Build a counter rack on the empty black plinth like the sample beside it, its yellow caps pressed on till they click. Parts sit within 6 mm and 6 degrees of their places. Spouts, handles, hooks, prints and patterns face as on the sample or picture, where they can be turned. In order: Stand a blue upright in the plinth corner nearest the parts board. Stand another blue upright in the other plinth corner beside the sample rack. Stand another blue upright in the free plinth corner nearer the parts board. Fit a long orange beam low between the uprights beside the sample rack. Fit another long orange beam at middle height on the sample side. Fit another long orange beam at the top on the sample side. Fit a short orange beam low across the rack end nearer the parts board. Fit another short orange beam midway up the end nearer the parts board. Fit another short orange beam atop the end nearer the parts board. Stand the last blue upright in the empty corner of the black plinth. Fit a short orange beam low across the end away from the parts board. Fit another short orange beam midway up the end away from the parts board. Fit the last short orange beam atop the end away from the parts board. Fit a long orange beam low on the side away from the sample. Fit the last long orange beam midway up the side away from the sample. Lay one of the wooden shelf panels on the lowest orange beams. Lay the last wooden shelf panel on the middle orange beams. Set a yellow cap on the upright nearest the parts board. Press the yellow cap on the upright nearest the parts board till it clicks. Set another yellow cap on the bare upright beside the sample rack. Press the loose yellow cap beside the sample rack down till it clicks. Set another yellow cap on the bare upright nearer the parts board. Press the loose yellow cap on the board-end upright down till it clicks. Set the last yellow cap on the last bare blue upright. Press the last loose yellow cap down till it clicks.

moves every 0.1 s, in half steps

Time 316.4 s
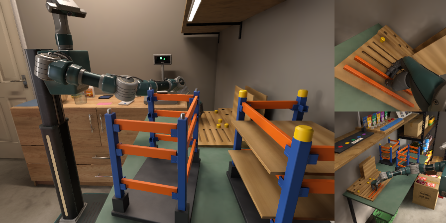C518 R540594509500600498600500494006t516536625i524558626m507557626r490540566l478539560e451539458

Ri500497500m500499500
Rt500511496i499496498m499496497r500500499l501500499
Rt501519493i498493497m499493496r500500497l501500497
Rt502523491i497490496m499490495
Rr500500497l501501497
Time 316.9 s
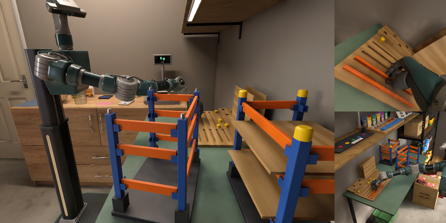C518 R540594509500600498600500494003t515539625i524557626m506557625r490540563l479539557e451539458

Rr500500497l501501497
Ri498490496
Rr500500497l500500498
hold
Rr500501497l500500498
R497492500
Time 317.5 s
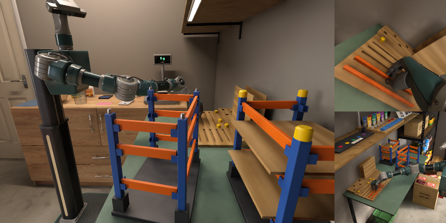C518 R540594509500600499600500494003t515539625i523557626m506557625r490540559l479540553e451539458

R497482500
R496464499r500501498l500501499e508478494
R493448496
R480440480
R460446460500502503500r499502499l500501499
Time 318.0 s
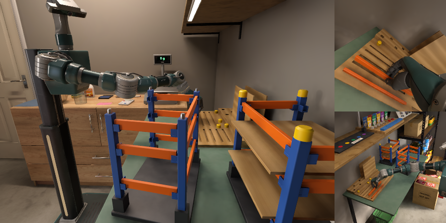C518 R540587508500600499600500494003t515539625i523557626m506557625r490542556l478541552e452535452

R446456437
R434466424500502503500
R427476416500502503500e475500391
R425478416499502504500
R423482415499502504500
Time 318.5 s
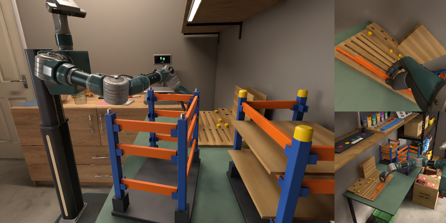C518 R523577488498600499600502492003t515539625i523557626m506557625r489543556l478542551e447535426

R423484415499502504500
R423486412499504504500
R423488412e443494410
R423490415500504503500e437490414
R422492413502504504500e429488414
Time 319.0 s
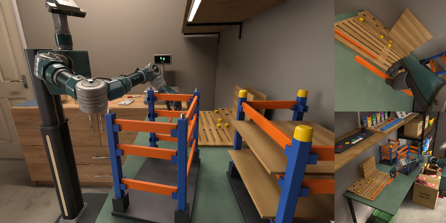C518 R503573466496600499599504489003t515539625i523557626m506557625r489543556l478542551e433535401

R423494412500504506500
R424492410499504504500
R426492412499506504500
R424492413500506503500
R427490413500506503500
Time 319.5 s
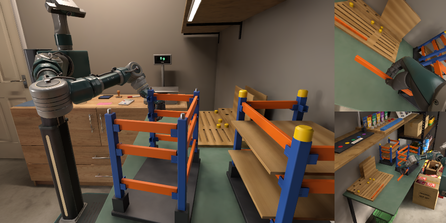C518 R484571443493600499599506485002t515539625i523557626m506557625r489543556l478542551e411531382

R429492411500506503500
R434490408499506504500
R441492404499506504500
R452490397500506506500
R463492393500506506500
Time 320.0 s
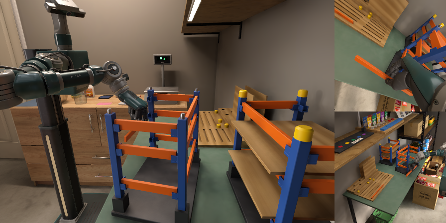C518 R469570420491600500598509480002t515539625i523557626m506557625r489543556l478542551e383521371

R477490390502506507500
R491490389502504507500t502520492i498489496
R502492388502504507500
R509494392500504506500
R516496405500504506500
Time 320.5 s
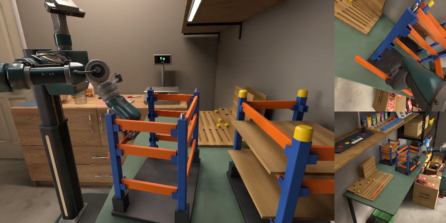C518 R465568388485599503596516476003t515539625i523557626m506556625r489543556l478542551e370514370

R524500423502504504500
R527504447
R523506470
R515502489
hold
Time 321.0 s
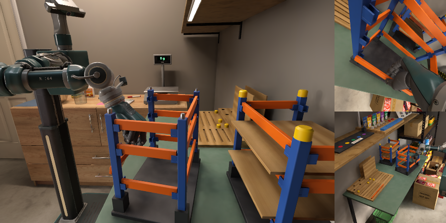C518 R471569375482598505595518474003t515539625i523557626m506556625r489543556l478542551e374517370

hold
R497498503
hold
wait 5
R499498504
hold
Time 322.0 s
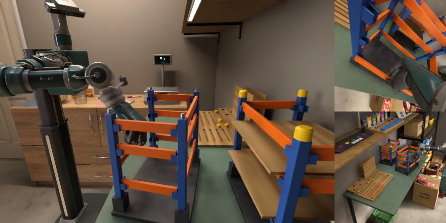C518 R471569375483598504595518474003t515539625i523557626m506556625r489543556l478542551e374517370

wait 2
R500498503498500499500
R506498502498500496500
R516502500498498496500
R520506499500498497500
R517510499
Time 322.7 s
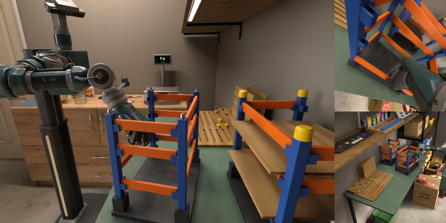C518 R474570375485599503596516475003t515539625i523557626m506556625r489543556l478542551e376518370

R511510499
R508506499
R510504498498500496500
R503506500496500489500
R492508503494502479500
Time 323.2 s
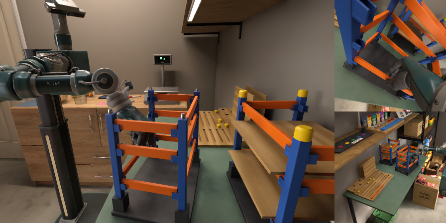C518 R477572374488599502596512475002t515539625i523556626m506556625r489543556l478542551e377519370

R488508505494502476500
R488510505494500479500
R493506505498500487500
R496502505500500494500
hold
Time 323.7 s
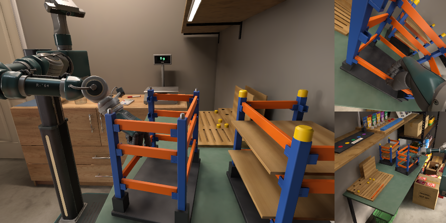C518 R476574374502600498597497474002t515539625i523556626m506556625r489543556l478542551e370515370

hold
hold
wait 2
Rt501510497i499494498m500495498
Rt499500500i500499500m500499500
Rt500499500i500501500m500501500
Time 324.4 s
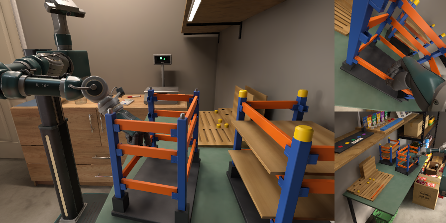C518 R476574374502600499597497474005t515537625i523557626m506557626r489543556l478542551e370515370

Rt500499500i500502500m500502500
Rt500499500i500503500m500503500
Rt500498500i500503500m500503500
Rt500497500i500503500m500503500
Rt500497500i500501500m500501500r500499502l500499501
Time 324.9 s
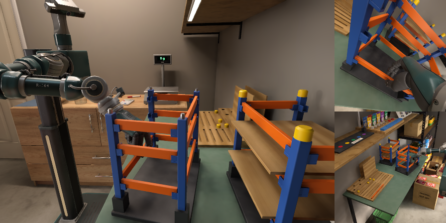C518 R476574374502600499597497474012t514534625i523561626m506561626r489543556l478542551e370515370

Rr500498506l501498505
Rt501499499r500498504l501499504
Rr500499506l501499503
Rr500499505l501498503
Rr500499505
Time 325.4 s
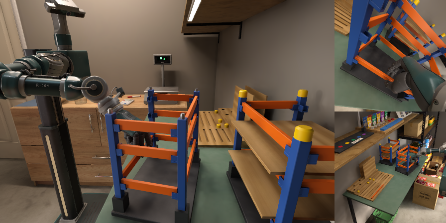C518 R476574374502600499597497474013t515533624i523561626m506561626r490540564l479538557e370515370

Rr500500502l500500502
Rr500500501
Rl500501501
Rl501500501
R497492503l501500501
R497480503
R492468503
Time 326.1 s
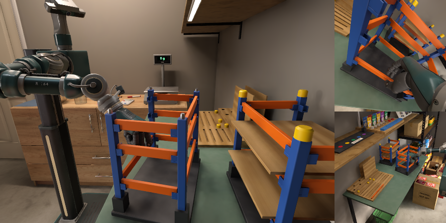C518 R476572374502600499597497474013t515533624i523561626m506561626r490540566l479539559e370515370

R478460507
R466462515
R455474527
R457490550498498499500
R466500576e482496500
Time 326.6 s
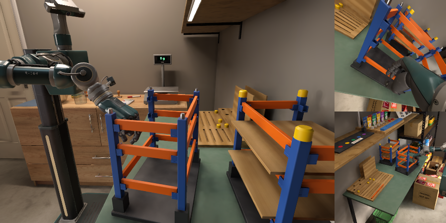C518 R467565382503600498597496475013t515533624i523561626m506561626r490540566l479539559e362510370

R477506599498496499500
R488506614
R496510618498496499500
R508510619500496497500
R521512616500496497500
